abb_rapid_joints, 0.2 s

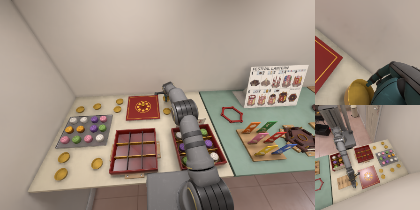R joints -8 64 -7 56 -13 25 30, 702 28 58, 1 -1 -100, 98 -22 1, 34, tips 13 7 105, 12 70 105, 5 37 57. Torso joints 581. Base. Head -5 48. Camera 20 152 733, 67 -5 -74, -8 -100 0
MoveAbsJ [-7.7,63.6,-6.8,56.1,-13.5,25.3,29.6], vmax, fine, tool0;
g_MoveTo 33.9;
Set_thumb [12.7,7.0,104.6];
Set_index [12.3,70.3,105.4];
Set_middle [5.2,36.7,57.1];
Set_torso [581.4];
Set_base [0.0,0.0,0.0];
Set_head [-4.6,47.6];

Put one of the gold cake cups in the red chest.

MoveAbsJ [-19.8,50.5,-16.8,76.5,-14.8,22.0,43.1], vmax, fine, tool0;
g_MoveTo 19.1;
Set_thumb [12.6,12.1,104.6];
Set_index [13.3,65.3,105.4];
Set_middle [5.2,36.6,55.4];
Set_base [0.0,-0.1,0.0];
Set_head [-4.7,47.6];
